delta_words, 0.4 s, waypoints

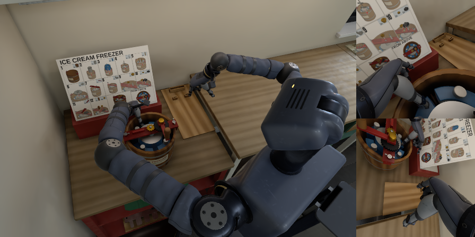R 156 780 771, 29 95 7, -93 27 24, 68, tips 15 -10 124, 15 102 125, 6 44 74, -10 40 66, -21 39 60. L -134 914 733, 30 95 5, 19 -1 -98, 70, tips 17 11 123, 15 -104 124, 6 -44 74, -9 -40 66, -21 -39 60. Base. Camera 1063, 5 78 62, 100 -6 0

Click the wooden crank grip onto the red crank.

R left 1 open 1t499501500i500501500m500500500r500500499l500500500 L left 2 down 4 away 1 tipaway 0 close 15t493495501i500501501m500500501r500500500l500500500 B500500500
